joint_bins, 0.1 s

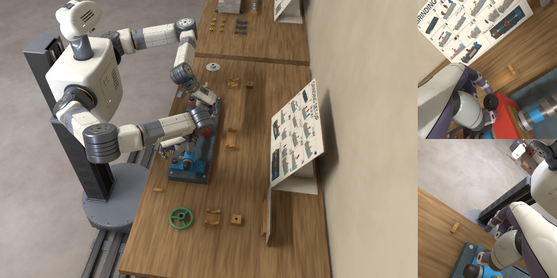R joints 119 45 -122 92 -46 108 42, 447 -280 182, 0 0 -100, -100 1 0, 22, tips 15 21 124, 15 72 125, 6 44 74, -10 40 66, -21 39 60. L joints 96 22 -91 109 58 -87 88, 534 0 151, 0 0 -100, -100 0 0, 17, tips 10 -24 125, 20 -67 125, 6 -44 69, -10 -42 62, -21 -41 56. Torso joints 636. Base. Camera 691 -1043 1145, -10 67 -74, 99 14 0

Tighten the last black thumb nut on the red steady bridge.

128 128 128 128 128 128 128 57 128 128 128 128 128 128 128 128 128 128 128 128 128 128 128 128 128 128 128 128 128 128 41 135 131 128 121 125 128 128 129 132 128 129 130 128 129 129 128 128 128 128
